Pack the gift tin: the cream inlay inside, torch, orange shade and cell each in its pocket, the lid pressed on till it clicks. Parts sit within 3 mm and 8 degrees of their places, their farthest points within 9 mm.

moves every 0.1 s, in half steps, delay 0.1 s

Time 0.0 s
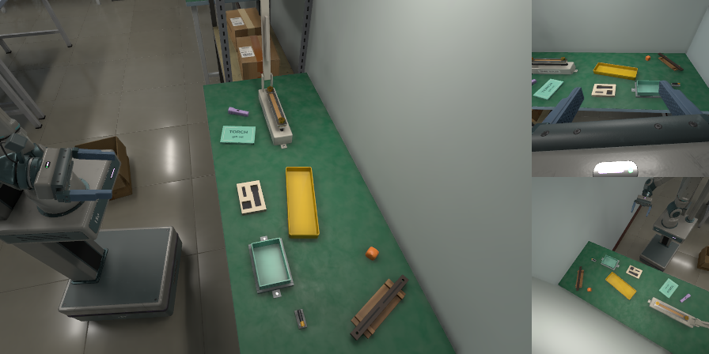C553 R413631347591534524527493404110e310575397

hold
B504500500
B515500500
B530500500
B543500500
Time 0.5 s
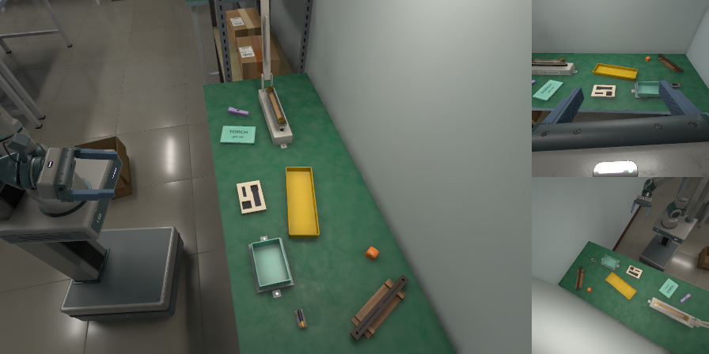C553 R418631347591534524527493404110e316575397

B553500500
B560500500
B562500500
B560500501
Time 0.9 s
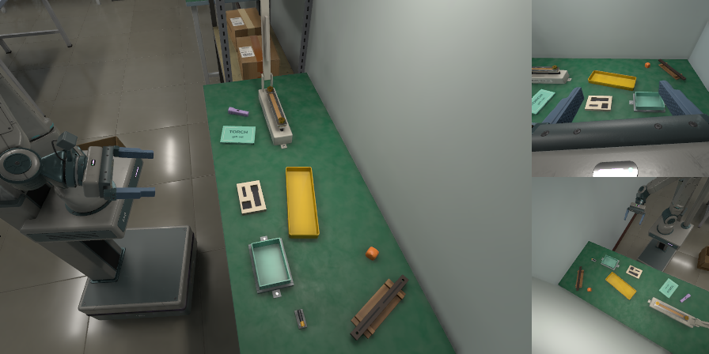C553 R440631349591534524527493404110e334575398

B554500501
B544500501
B531500500
B516500500
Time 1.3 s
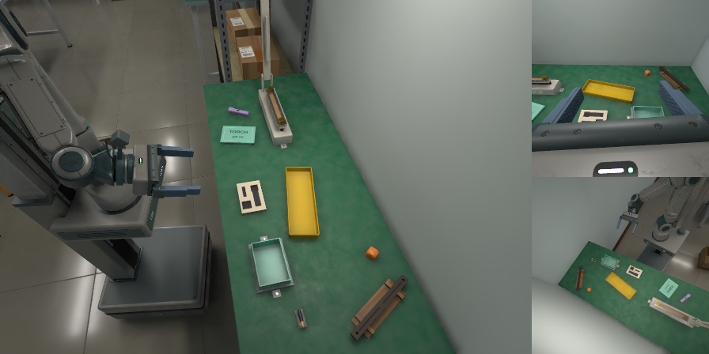C553 R463631350591535524528493404110e360575400

hold
hold
hold
hold
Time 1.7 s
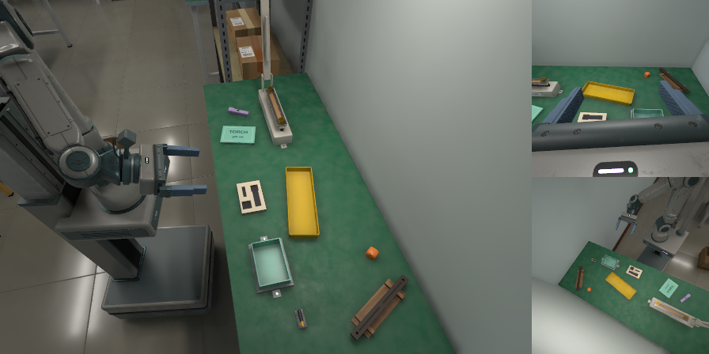C553 R463631350591534524528493404110e361575400

hold
hold
R503504504501496498460
R507510508502492496460
R511520513503484495460
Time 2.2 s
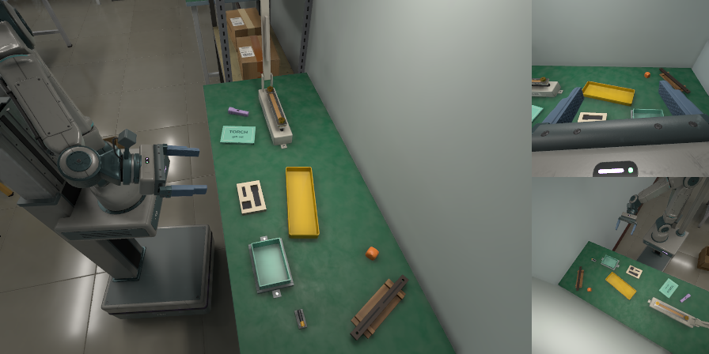C553 R463631350591534525529493404102e361575399

R515530519503476495460
R520538526506470494462
R522544532506466492500
R523550533506462492500
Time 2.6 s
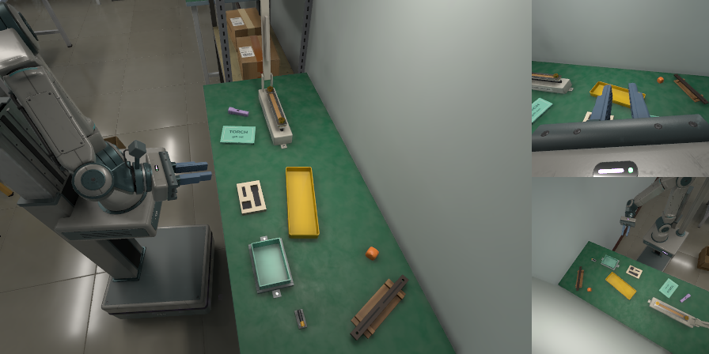C553 R467637354587529540543494410024e369573390

R523554533506462494500
R522558532504462497500
R521560534503462499500
R519564533501462503500
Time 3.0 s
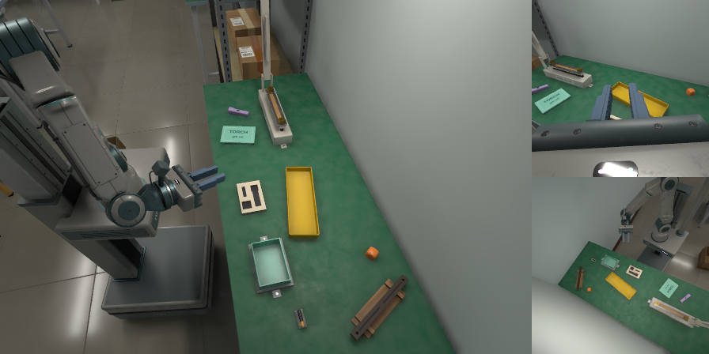C553 R471648361574524563565495425024e388574375

R520566531498462504500
R518566530494462506500
R519566528492464507500
R517566527487466507500
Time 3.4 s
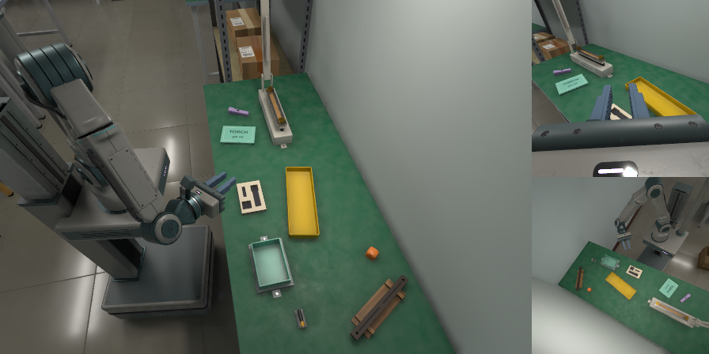C553 R475662368553526581584497446024e405580364

R516566525485466508500
R515564524482466508500
R516564522480468508500
R514564521478470507500
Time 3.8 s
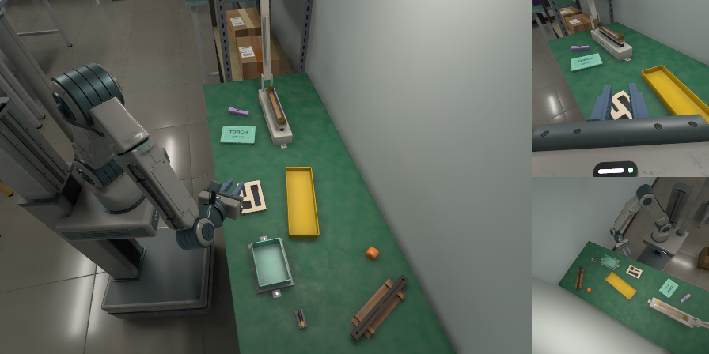C553 R479676373530537588595497469024e418587360

R513564518477470506500
R514564516475472505500
R515564515473472504500
R515564515472472501500
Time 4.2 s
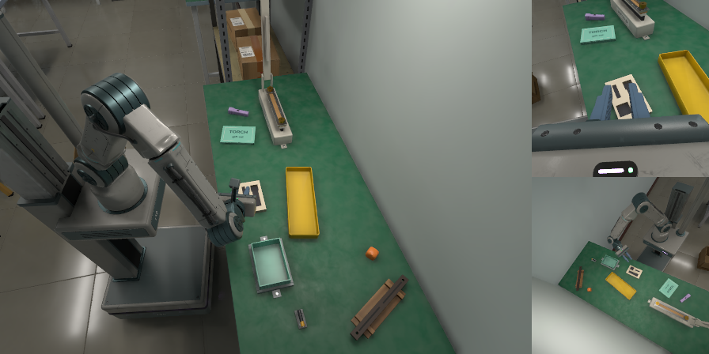C553 R482689377509552585600498491024e428593361

R515564515473474499500
R514560512475476500500
R510554510476478498500
R510540507480484499500
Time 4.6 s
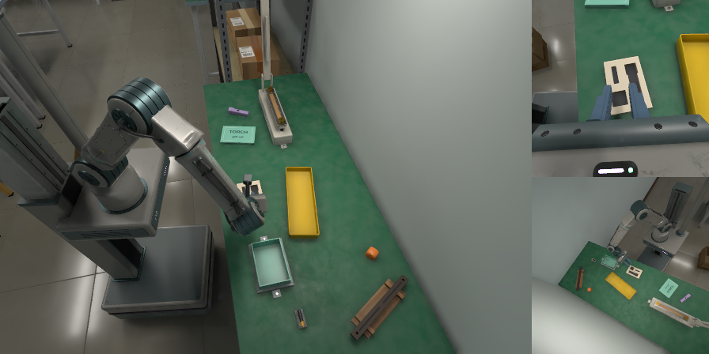C553 R485704380491569572599500513024e439599366

R506528506488488498500
R504514502494494499500
R502506501
R500502500
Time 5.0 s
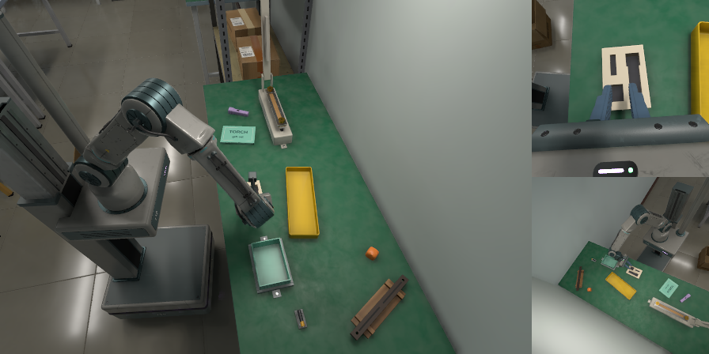C553 R487709381487574565598500520024e441600368

hold
hold
hold
R500506504
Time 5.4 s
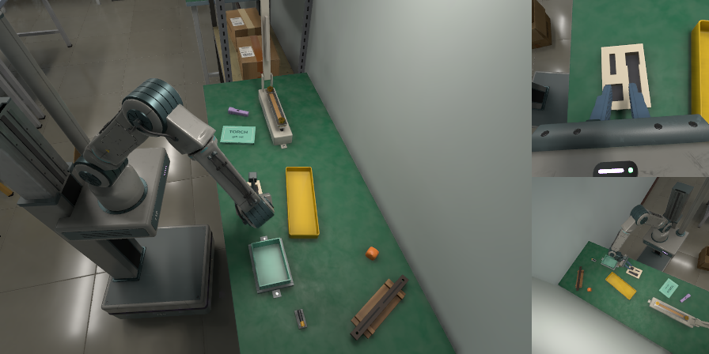C553 R487710381487574565598500520024e441600368

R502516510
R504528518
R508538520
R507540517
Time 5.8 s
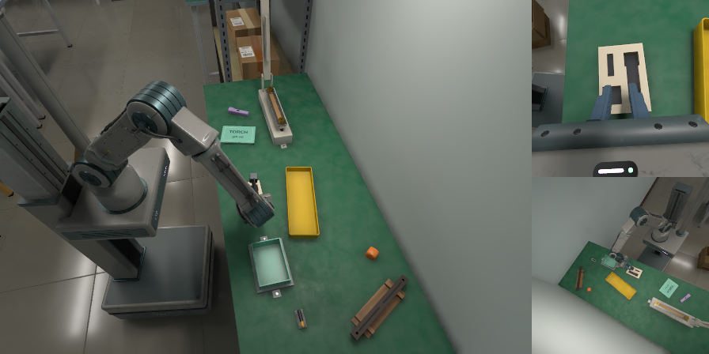C553 R487715384487574566598500520024e444603368

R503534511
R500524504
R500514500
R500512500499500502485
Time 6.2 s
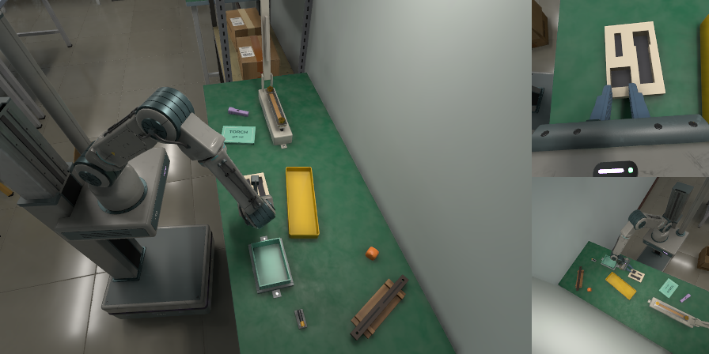C553 R488719386487574566598500520024e446606368

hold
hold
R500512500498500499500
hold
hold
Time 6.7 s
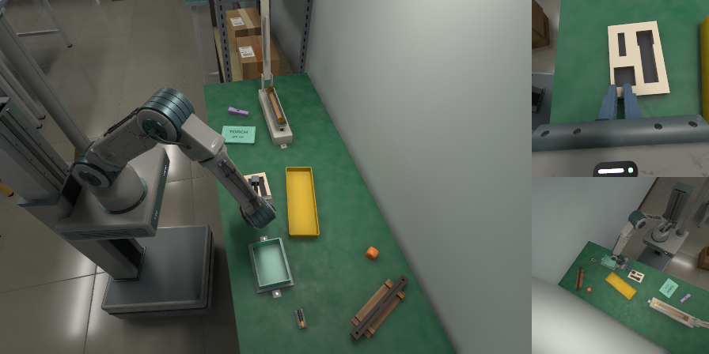C553 R488719386486574566598500520009e446606368

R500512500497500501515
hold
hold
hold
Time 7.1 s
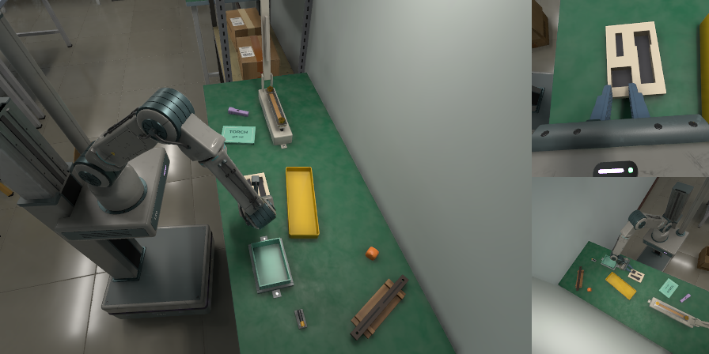C553 R488719386486574566598500520023e446606368

hold
R497506501
R499498502
R503482504
R510466507496500498500
R518458514493500496500
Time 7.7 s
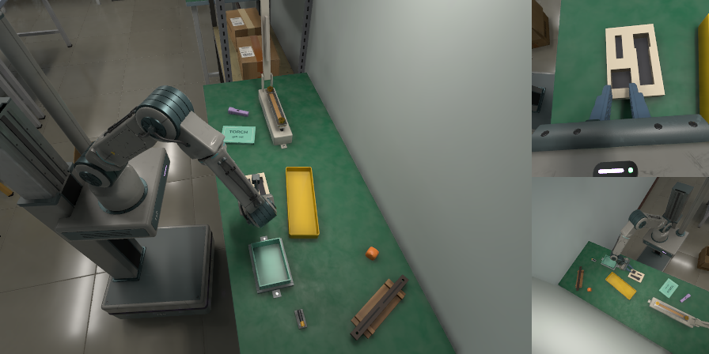C553 R489717386486574565598500520024e446605369

R522462518490500497500
R525474518491498500500
R522486514492498498500
R515496510
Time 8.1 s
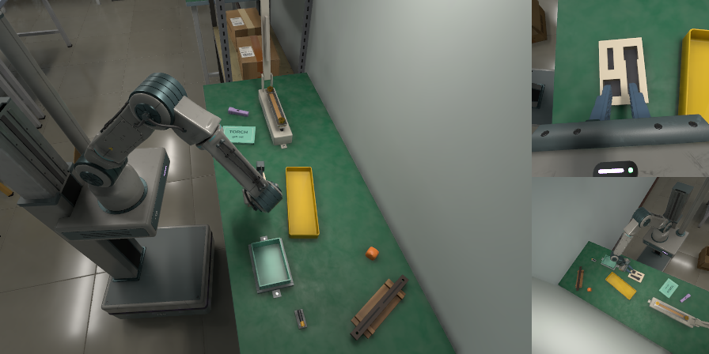C553 R494710390487579560598500521024e442601375

R506498506
hold
hold
hold
R497508505
